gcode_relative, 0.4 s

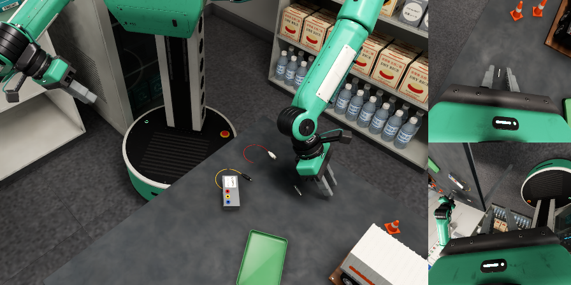R 532 -39 190, -21 57 -79, -33 -80 -50, 26. L 558 594 29, 16 55 -82, 96 -29 0, 26. Camera 1131 416 779, -65 -14 -74, -21 98 0

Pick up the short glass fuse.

T2 G91 G1 X0.9 Y0.1 Z-10.8
